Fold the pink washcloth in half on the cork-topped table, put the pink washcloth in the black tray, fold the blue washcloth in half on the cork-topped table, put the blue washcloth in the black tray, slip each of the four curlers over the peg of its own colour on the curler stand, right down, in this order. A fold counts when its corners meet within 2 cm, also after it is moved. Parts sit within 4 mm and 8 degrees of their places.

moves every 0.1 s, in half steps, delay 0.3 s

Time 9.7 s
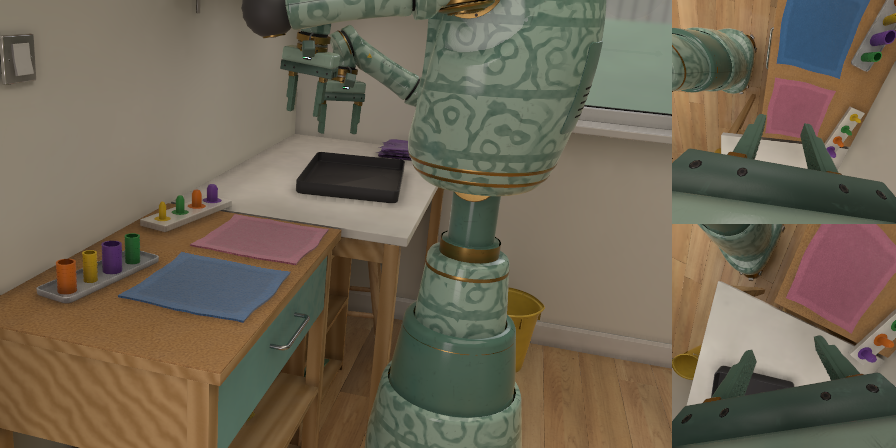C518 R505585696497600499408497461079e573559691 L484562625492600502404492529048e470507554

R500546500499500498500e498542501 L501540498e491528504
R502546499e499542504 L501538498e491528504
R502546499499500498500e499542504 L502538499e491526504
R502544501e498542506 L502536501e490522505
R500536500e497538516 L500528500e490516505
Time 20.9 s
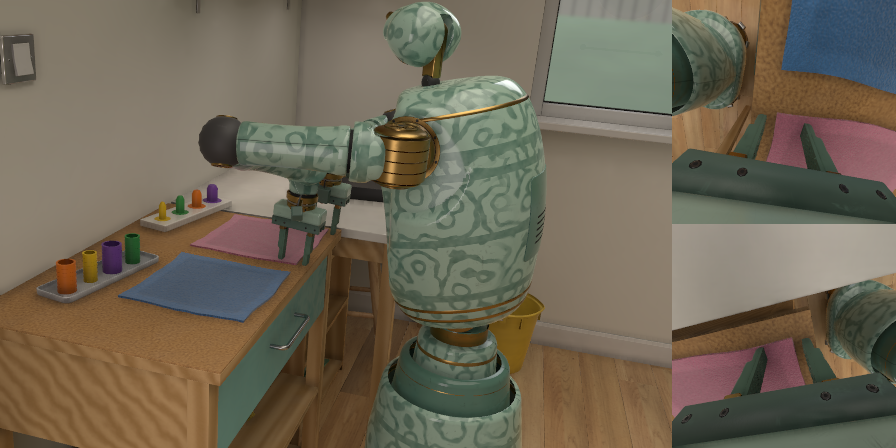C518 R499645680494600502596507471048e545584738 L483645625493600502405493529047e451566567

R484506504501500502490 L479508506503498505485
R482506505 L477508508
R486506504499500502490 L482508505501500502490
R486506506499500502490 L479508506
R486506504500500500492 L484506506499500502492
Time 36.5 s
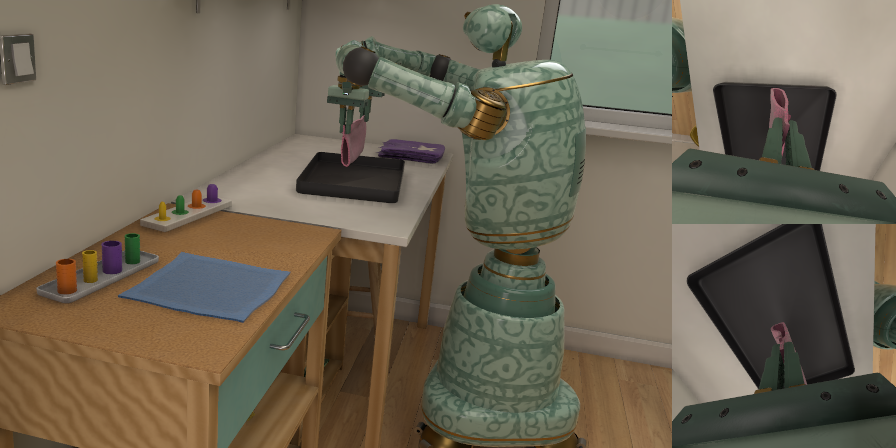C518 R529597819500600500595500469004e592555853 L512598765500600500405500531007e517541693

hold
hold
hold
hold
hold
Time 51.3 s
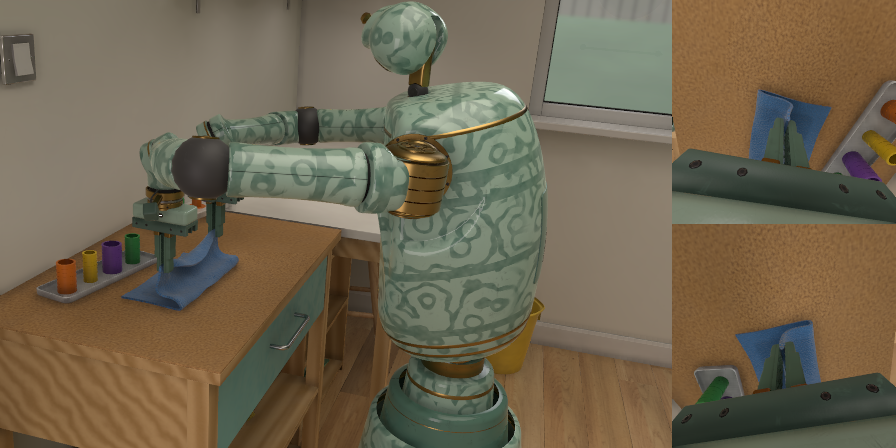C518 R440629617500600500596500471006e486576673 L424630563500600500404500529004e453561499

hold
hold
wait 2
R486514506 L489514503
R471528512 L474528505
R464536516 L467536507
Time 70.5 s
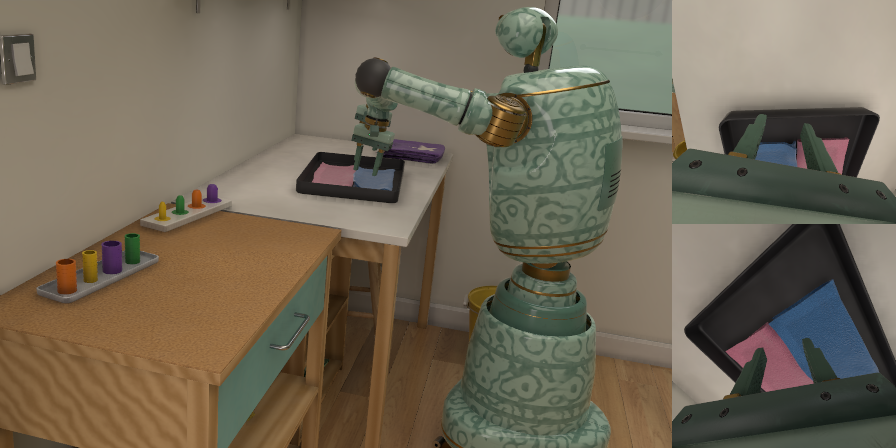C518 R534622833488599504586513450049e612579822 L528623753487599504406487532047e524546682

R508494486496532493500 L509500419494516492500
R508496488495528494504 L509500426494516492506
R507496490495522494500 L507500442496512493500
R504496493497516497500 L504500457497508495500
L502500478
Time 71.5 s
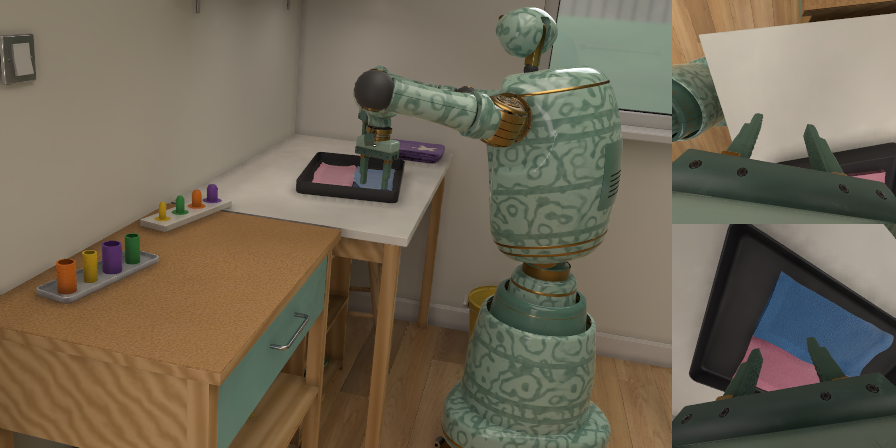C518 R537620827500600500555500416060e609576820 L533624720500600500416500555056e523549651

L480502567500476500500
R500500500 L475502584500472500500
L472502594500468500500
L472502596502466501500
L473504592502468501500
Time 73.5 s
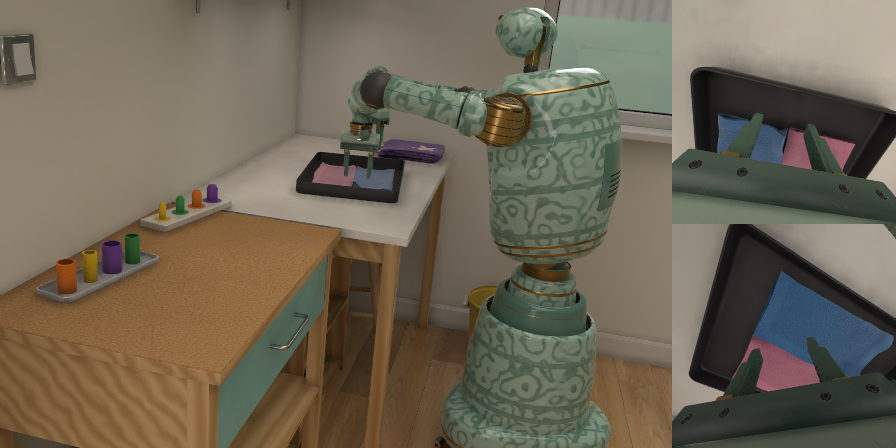C518 R537620827500600500555500416060e609576820 L524631769501600500401501513056e530556701

L528528525
L512526510
L504526501
L502524501
L500514500
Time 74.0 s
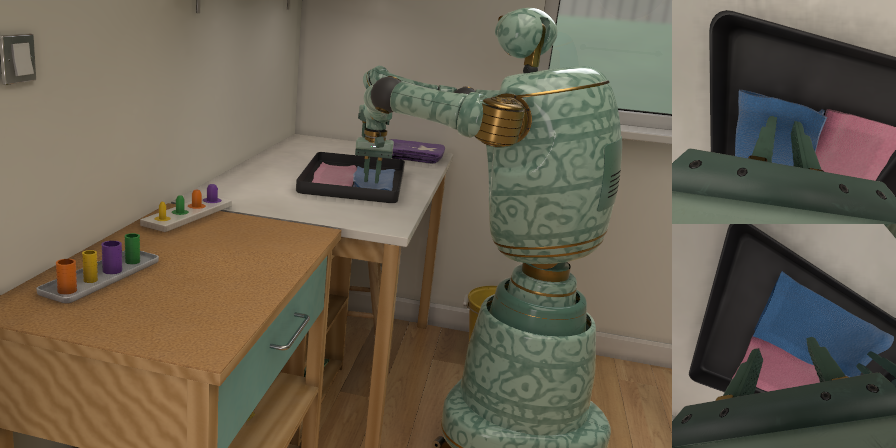C518 R537620827500600500555500416060e609576821 L536639782500600500401500513021e537560713

L500504500500500500497
hold
hold
L501504498
hold
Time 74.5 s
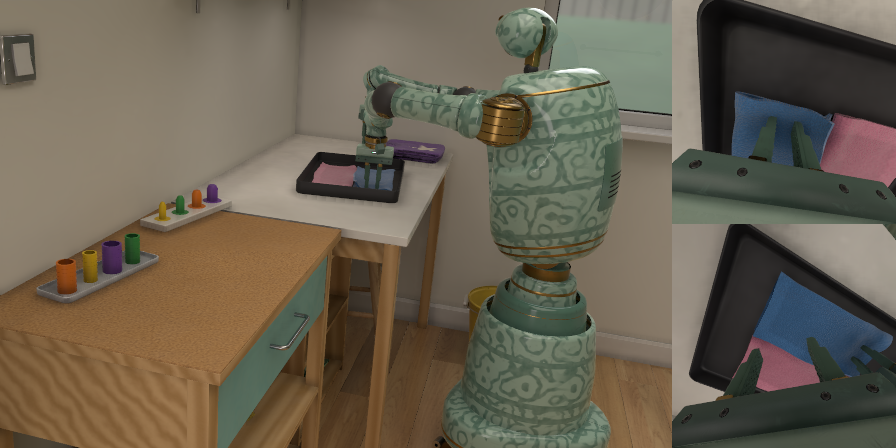C518 R538620827500600500555500416060e609576821 L536643782500600500401500513021e538563714

hold
L507504498
L514504496
L518504497
L516500496
L507482496
L496464493500500500503
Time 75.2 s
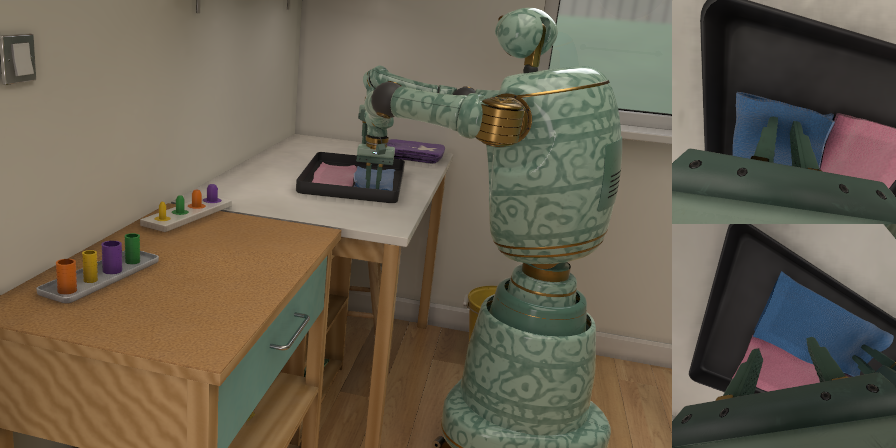C518 R537620827500600500555500416060e609576821 L537643782500600500401500513018e538563714

L473454479
L451454467500500500522
L449464468
L461476476498500499512
L481486486
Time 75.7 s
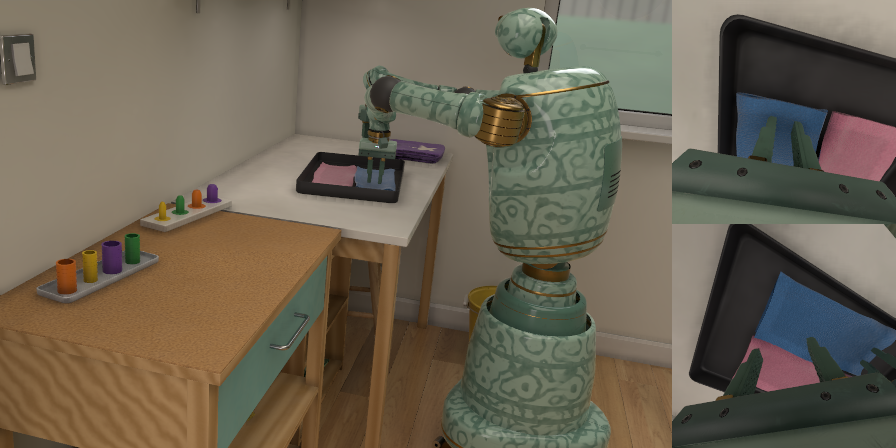C518 R537620827500600500555500416060e609576821 L538638781500600500401500513021e536559711

hold
hold
hold
L502496478500506500500
L502492451500512500500e478478454
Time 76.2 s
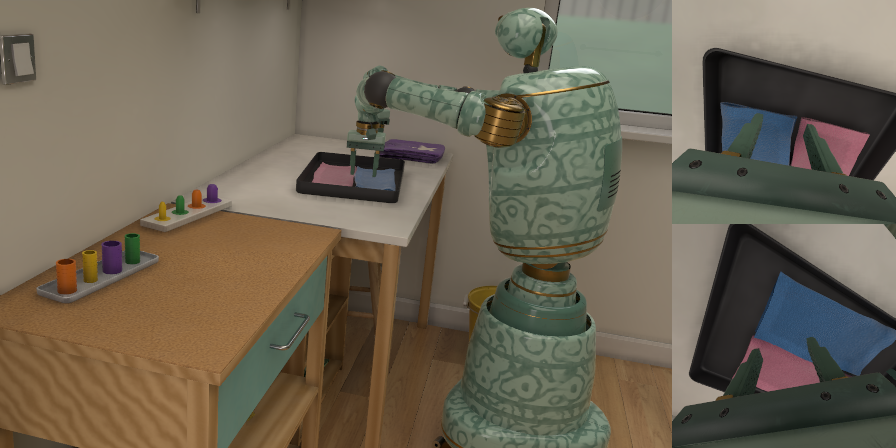C518 R537620827500600500555500416060e609576821 L528631774500600500401500513055e532556705

L504488424502518501500
R502498499 L507488406500522500500
L508488396498524499500
L506486393498524499500
L506486393498524499500
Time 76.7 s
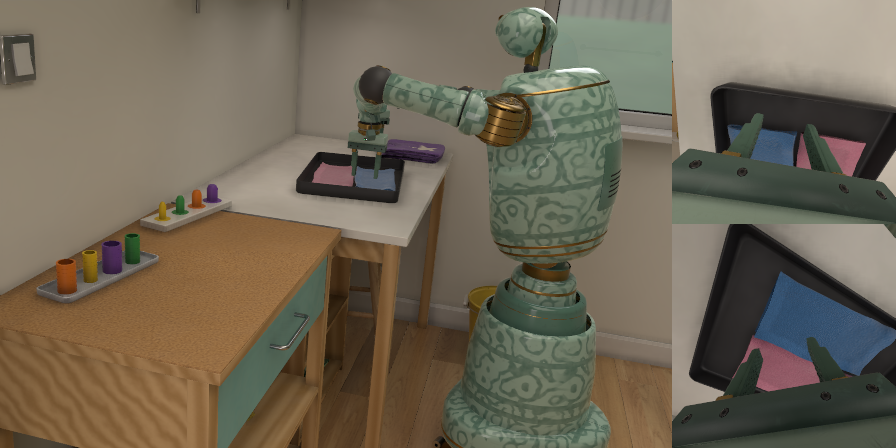C518 R537620827500600500555500416060e609576820 L529629762500600501403500523055e528552696

L506486395498526499500
L505486397498524499500
L505486404498522499500
L506490424498518499500
L504494449498512499500
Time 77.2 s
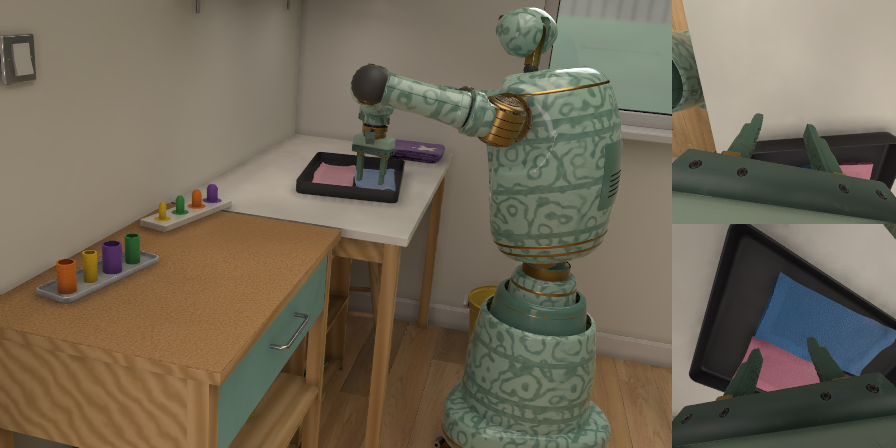C518 R538620827500600500555500416060e609576821 L532626734500600501411500545055e522549669

L502496473498506499500
hold
hold
hold
B500502501
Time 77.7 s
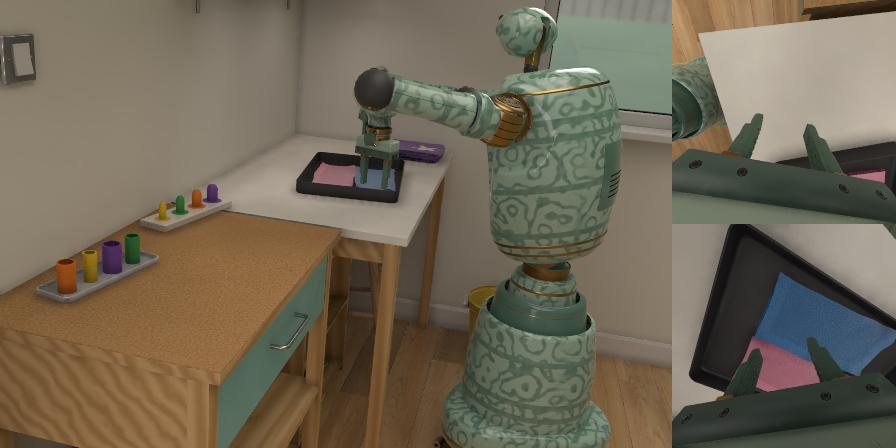C518 R538620827500600500555500416060e609576821 L533624720500600501416500555055e523549651

B501510505
B503520512
B505530518
B506540524
R501498498 B507548528
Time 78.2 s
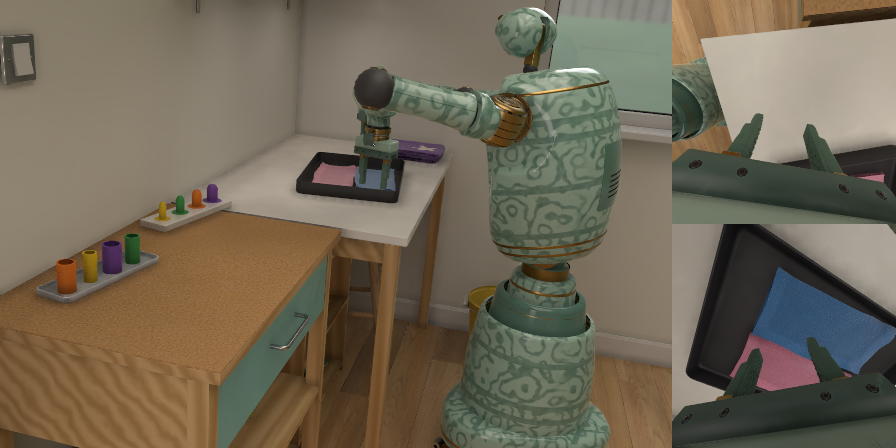C518 R535620825499600500555500417060e607576819 L531624717500600500416500554055e522549649

B507555532
L501500498 B508560535
B508564538
B508566539
B508567539
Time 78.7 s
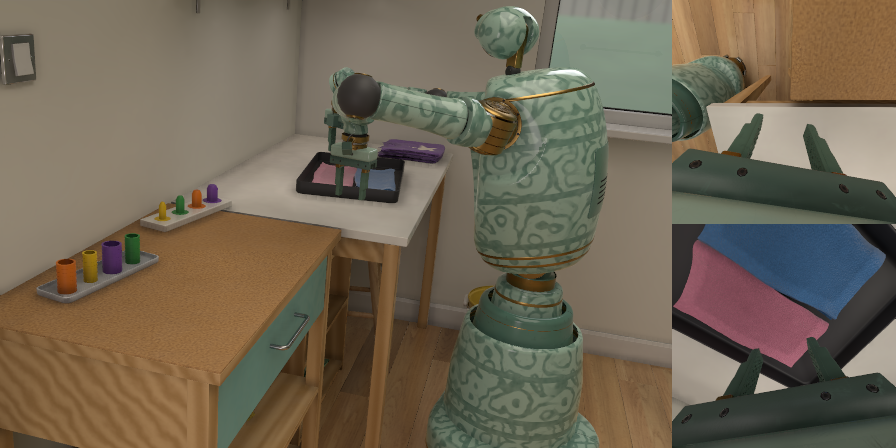C518 R507620792500600500564500423060e582576797 L514624684500600500411500545055e513549620

B509566539
B508562537
B507557534
R503498503500502500500 B507551530
B506544525
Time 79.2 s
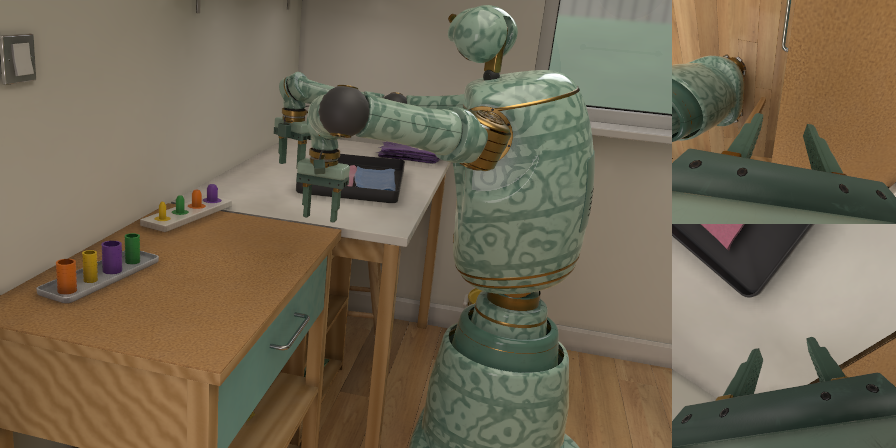C518 R472620740500600500574500433060e547576756 L496624635501600500405500531055e504549571

B505535520
B504524515
B502514509
hold
B501502501
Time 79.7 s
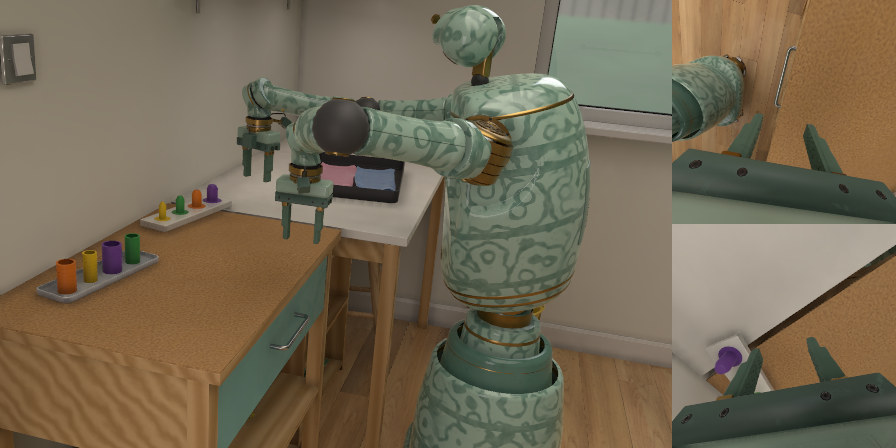C518 R455620705500600501580500440060e525576724 L488624603501600501403500522055e503549536

B503503502
B505506504
B507509506
B509512508
B510514509
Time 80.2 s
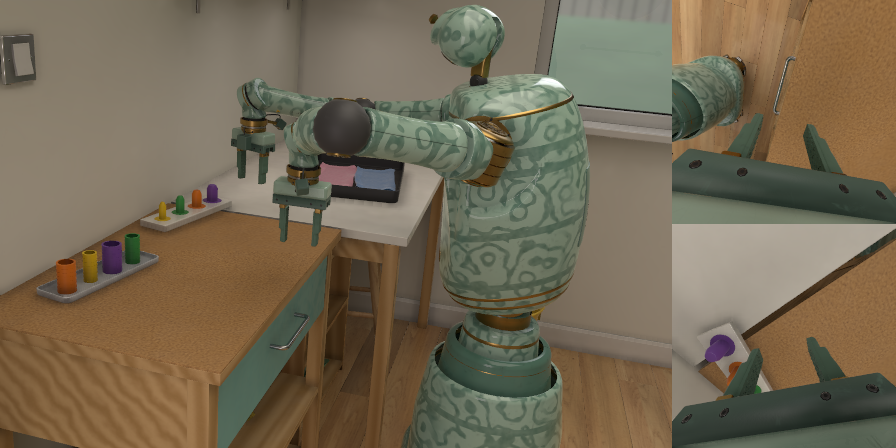C518 R451620699500600500581500441060e521576719 L486624597500600500402500520055e502549530

B511516511
B513518512
B515519513
B516521514
B516523516
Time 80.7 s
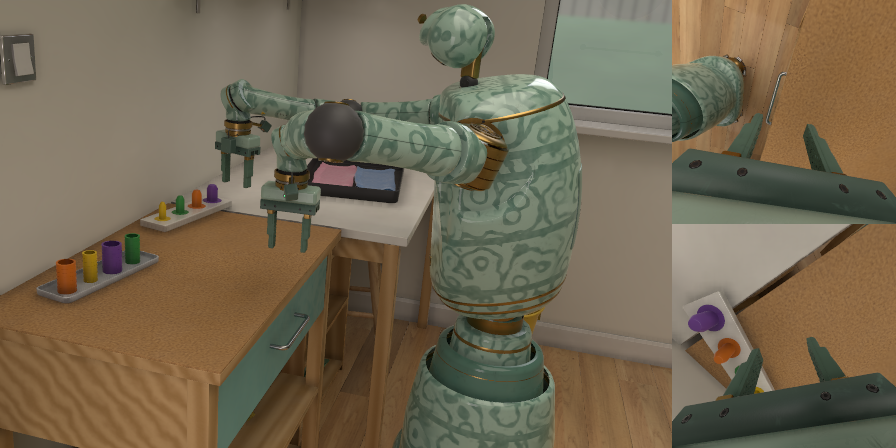C518 R442620687500600500583500444060e512576710 L481624586500600500401500517055e499549521

B517525517
B519526517
B520527518
B520528519
B520529519
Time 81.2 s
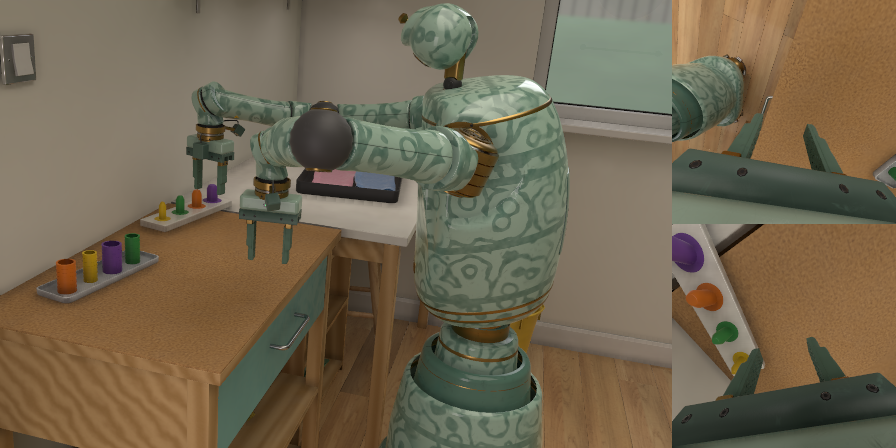C518 R429620669500600500586500449060e496576695 L473624571500600500401500512055e495549505

B521529520
B521529520
B521529520
B521530519
B521529519
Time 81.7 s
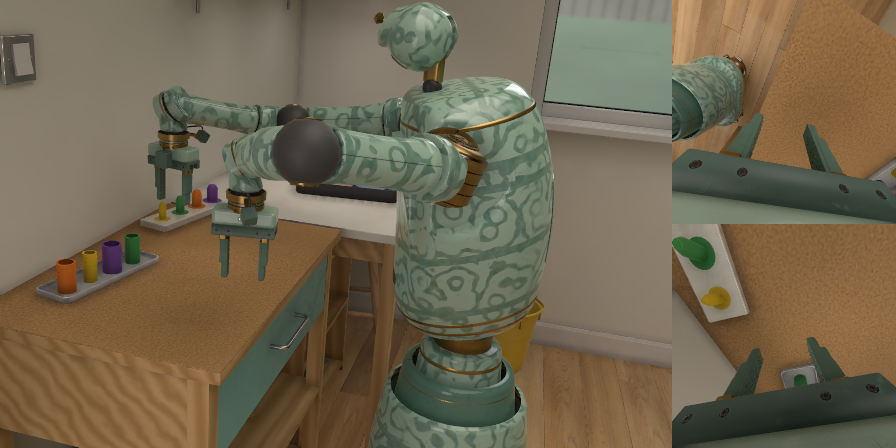C518 R411620640500600500590500456060e478576673 L463624546500600500400500504055e490549484

B521529519
B520528519
B519527518
B518526518
B518524517
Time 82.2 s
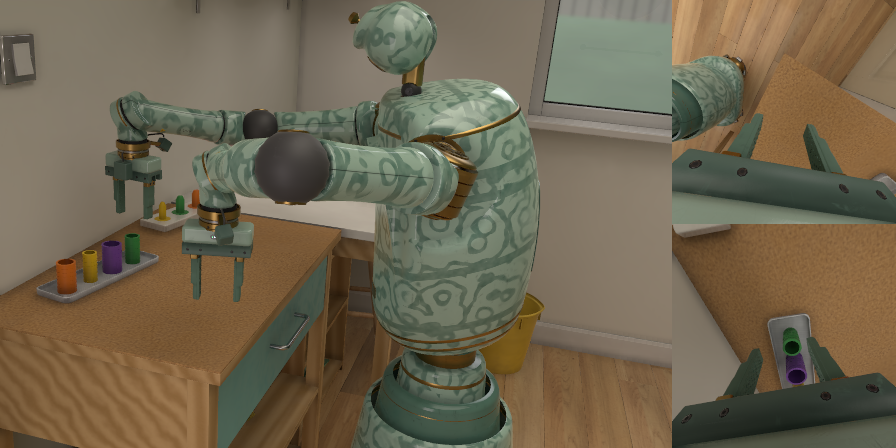C518 R396620612500600500593500462060e460576650 L454624522500600500400500497055e486549462

B517523515
B516521514
B514519513
B512518512
B511516511
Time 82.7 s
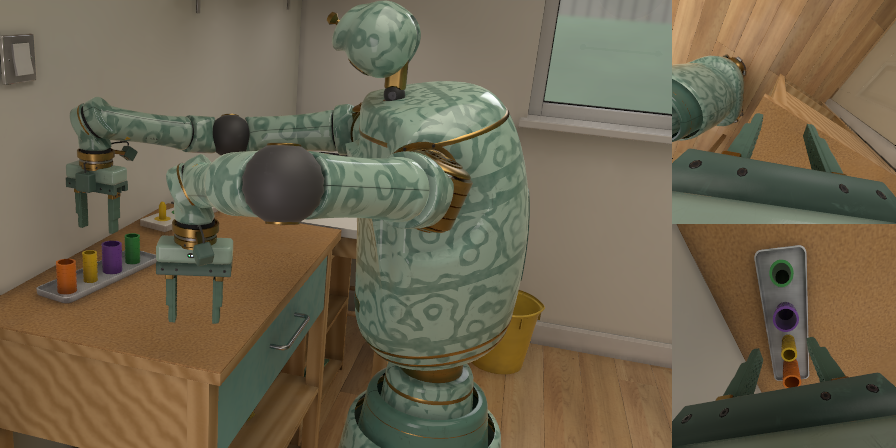C518 R385620588500600500595500468060e447576629 L449624501500600500400500490055e485549443

B510513509
B508511507
B507509506
B505506505
B503504503
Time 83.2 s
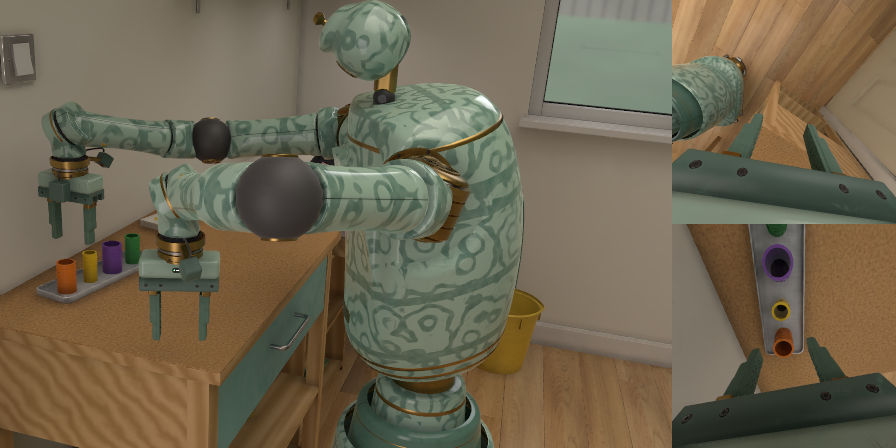C518 R379620571500600500596500472060e438576614 L446624487500600500401500486055e484549430

hold
hold
hold
R501520504500500500497
R500542508500500500496
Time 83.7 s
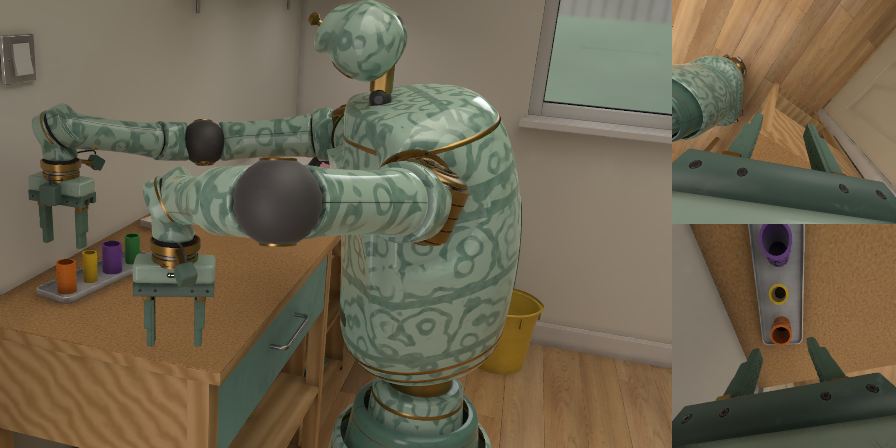C518 R378620567500600500596500473060e436576609 L446624483500600500401500485055e484549426

R500552508500498500500
R500554506
R499548502
R500538500
R502522501
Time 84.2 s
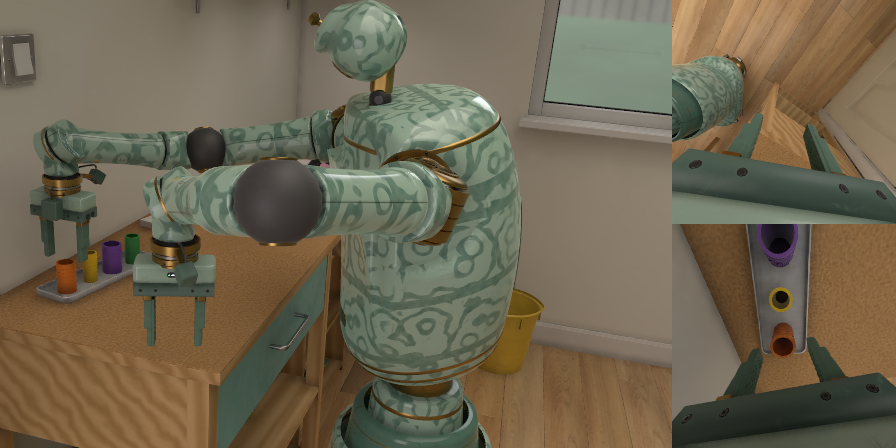C518 R377629568500600500596500474060e436580610 L446624483500600500401500485055e484549426

hold
hold
R500498500500500500474
hold
hold
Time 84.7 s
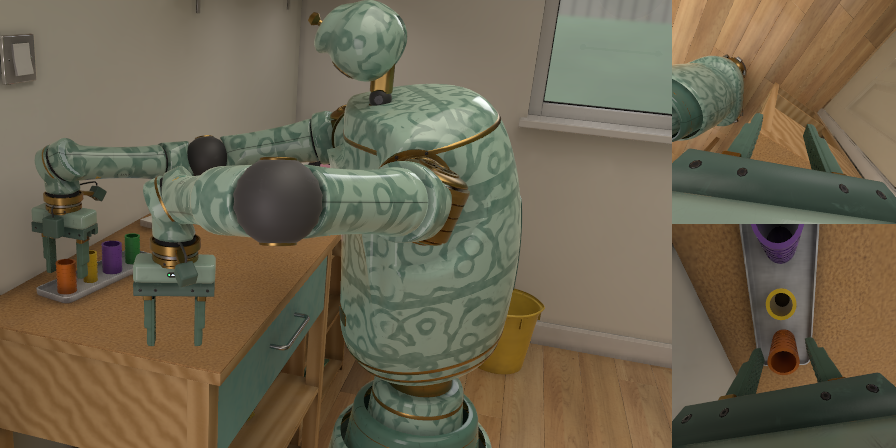C518 R377636568500600500597500474056e437584609 L446624483500600500401500485055e484549426

hold
R502498501500500500495
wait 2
R502474499
R502448499
R500422500
R503412505
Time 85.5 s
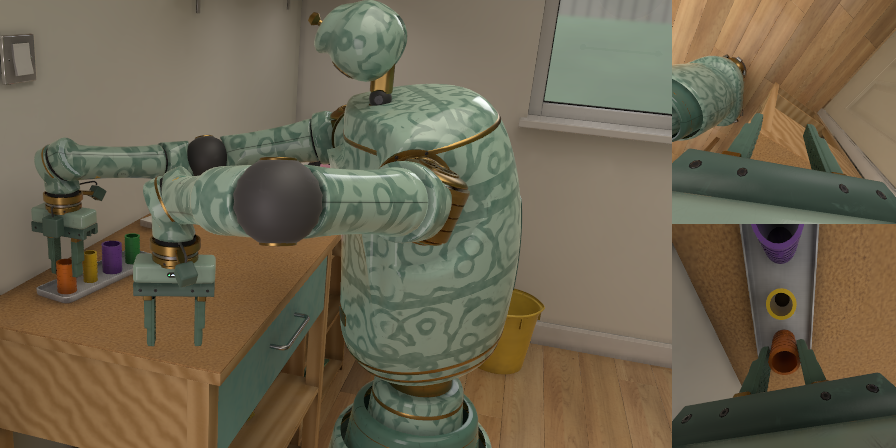C518 R377636568500600500597500474035e437584609 L446624483500600500401500485055e484549426

R510420530
R520442560
R529470586
R533492599
R534500604
